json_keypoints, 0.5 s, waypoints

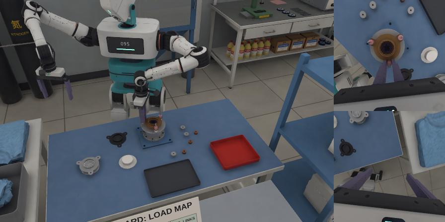R 395 -321 226, 0 0 -100, 0 -100 0, 128. L 393 131 114, 0 0 -100, 100 -8 0, 19. Base. Camera 1463 395 1068, -77 -10 -63, -13 99 0
{"right": {"points": [394.8, -321.0, 346.3, 394.8, -247.0, 226.4, 394.8, -395.0, 226.3]}, "left": {"points": [393.5, 130.7, 234.0, 413.0, 128.9, 114.0, 374.0, 132.2, 114.0]}, "base": [0.0, 0.0, 0.000]}

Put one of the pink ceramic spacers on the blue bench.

{"right": {"points": [394.7, -321.2, 346.2, 394.7, -247.1, 226.2, 394.7, -395.1, 226.2]}, "left": {"points": [393.3, 130.6, 251.9, 403.5, 129.7, 131.9, 383.5, 131.3, 131.9]}}
